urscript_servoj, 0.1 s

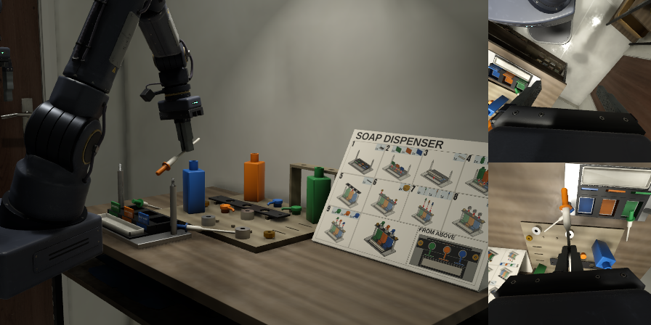R joints -11 20 -7 103 -31 58 40, 459 -250 1003, 9 -14 -99, 34 94 -10, 5. L joints -25 -8 -8 110 -20 84 20, 311 231 1123, 0 0 -100, 0 100 0, 110. Torso joints 519. Base. Camera -790 -903 1192, 92 37 -16, 37 -93 0
servoj([-0.1982, 0.3501, -0.1258, 1.7891, -0.5433, 1.0142, 0.6992]) # right
rq_move(244) # right
servoj([-0.4318, -0.1391, -0.1468, 1.9161, -0.3568, 1.4742, 0.3424]) # left
rq_move(0) # left
set_torso([0.519])
set_base([0.000, 0.000, 0.0000])

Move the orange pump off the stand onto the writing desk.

servoj([-0.1756, 0.2798, -0.0859, 1.8549, -0.5777, 1.1217, 0.3907]) # right
rq_move(255) # right
set_base([0.000, 0.000, 0.0005])
